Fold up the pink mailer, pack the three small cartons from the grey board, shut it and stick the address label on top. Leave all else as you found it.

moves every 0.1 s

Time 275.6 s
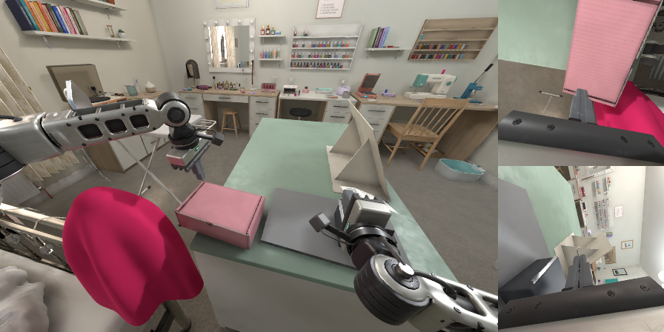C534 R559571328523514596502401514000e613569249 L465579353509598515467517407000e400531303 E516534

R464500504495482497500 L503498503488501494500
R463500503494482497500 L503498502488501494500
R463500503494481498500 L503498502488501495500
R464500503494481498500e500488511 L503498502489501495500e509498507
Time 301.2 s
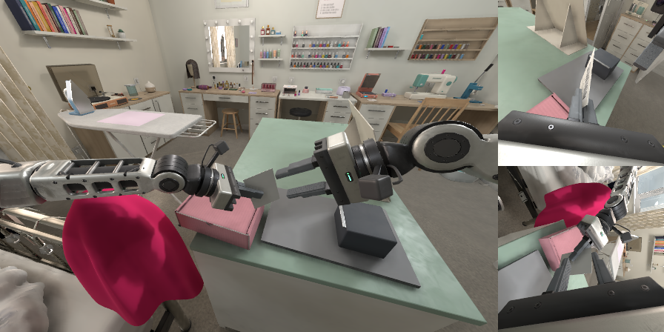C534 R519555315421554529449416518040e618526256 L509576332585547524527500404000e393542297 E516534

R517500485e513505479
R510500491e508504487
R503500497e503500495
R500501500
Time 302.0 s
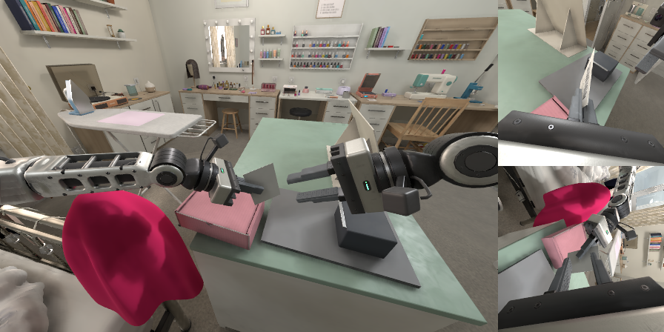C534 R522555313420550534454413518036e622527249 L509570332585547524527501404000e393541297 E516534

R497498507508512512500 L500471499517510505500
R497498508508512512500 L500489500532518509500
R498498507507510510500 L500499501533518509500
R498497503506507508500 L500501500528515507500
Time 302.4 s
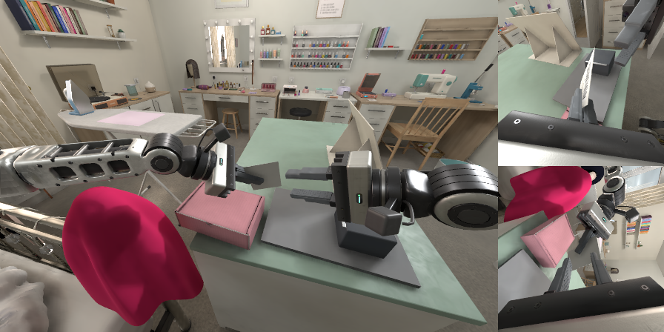C534 R521554316421532551471405514036e623526247 L509565332585547524503541409000e393538297 E516534

R498498502504506507500 L500500499524514506500
R498499504504508508500 L500500500526515507500e500495499
R499499507506510509500e498553498 L500500501532517509500
R500498507508512511500e494554496 L500500500538520510500
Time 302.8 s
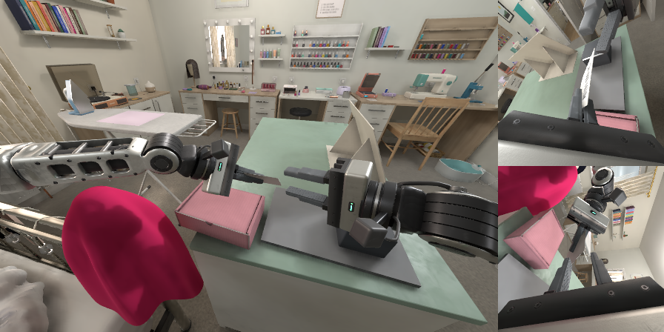C534 R520553318424518563484402510036e623543246 L509564332585547524477574437000e393537297 E516534

R499496507509512512500e488559495 L500500499541522511500
R499497507507511511500 L499499503538519509500
R501498505504507506500 L499493511526507501500
R501499501502503502500 L498488517514495493500
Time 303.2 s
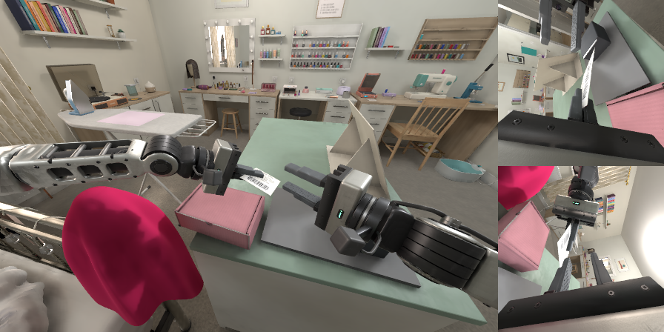C534 R520552320432504573497400503036e619563244 L508563335586541529463591482000e392537296 E516534

L497486518508491489500
L497486518508491488500
L497485519508491488500
L497485519508491488500
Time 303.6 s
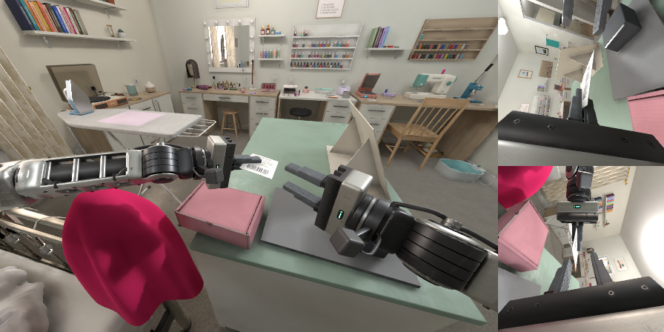C534 R520552320432503573498400502036e619564244 L507556342587522545481598489000e391543294 E516534

L497485519508491488500
L496487517508492489500
L497492510505495494500
hold
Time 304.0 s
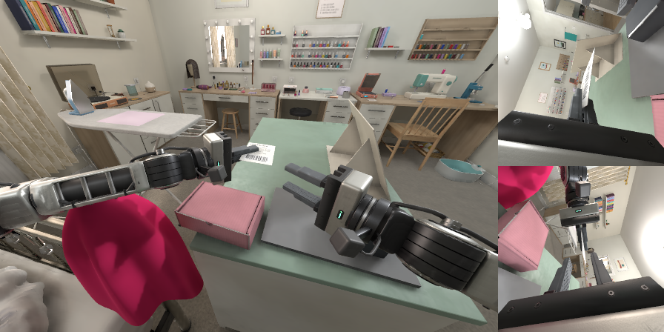C534 R520552320432503573498400502036e619564244 L506552348584507554494600496000e392553293 E516534

hold
hold
R491501508500500500497
R483501517
R480500521500501500500 L500500501
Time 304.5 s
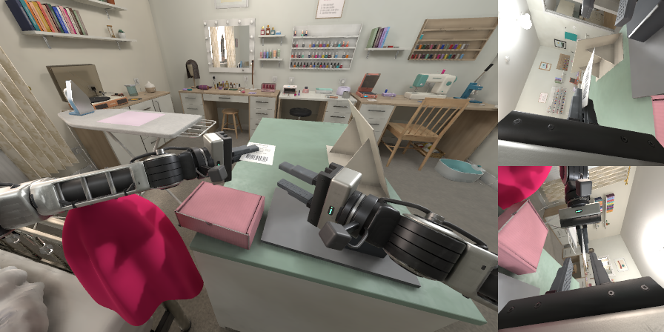C534 R516552323432503573498400502033e616565249 L506552348584507554494600496000e392553293 E516534

R481500520
R481500519
R482500519500501500500
R489500512
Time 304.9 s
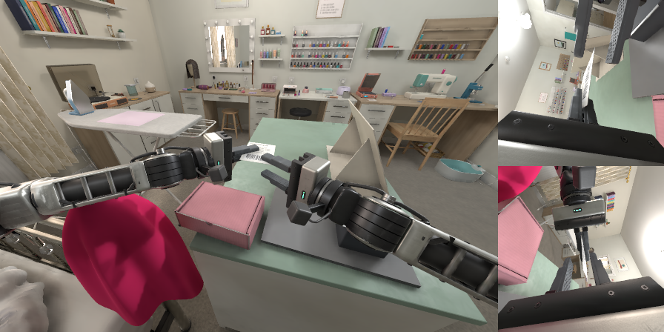C534 R508552332433503574498400502033e607568259 L506552348584507554494600496000e392553293 E516534

hold
hold
R500500499500500500467
hold
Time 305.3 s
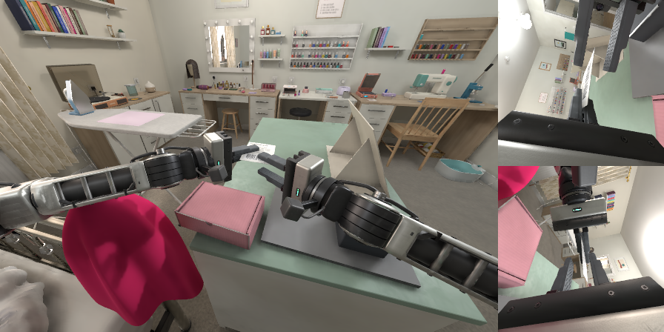C534 R507552333433503574498400502016e606568260 L506552348584507554494600496000e392553293 E516534

R500500500
hold
hold
hold
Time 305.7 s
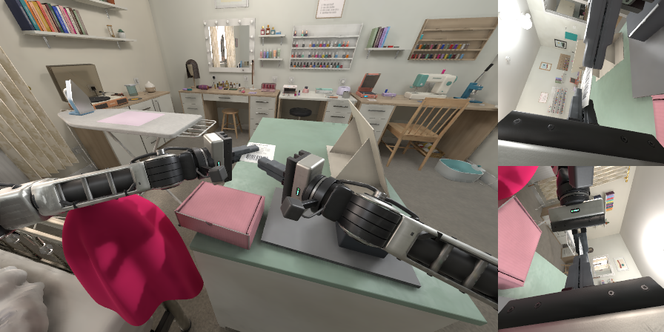C534 R507552333433502574499400502000e606568260 L506552348584507554494600497000e392554293 E516534

L500500500499500500522
hold
hold
L499500500500500500500
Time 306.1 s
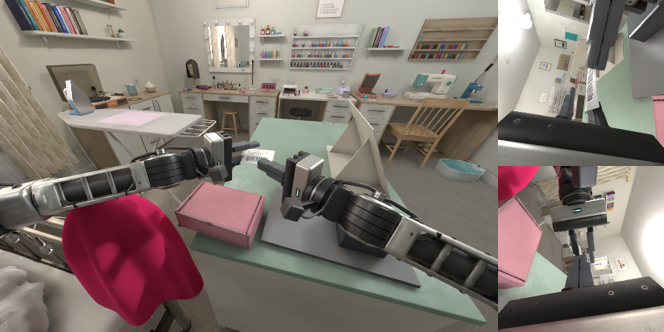C534 R507552333433503574498400502000e606568260 L506552348584507554494600496022e392553293 E516534

L497500498
L494500496
L491500494
L490500493
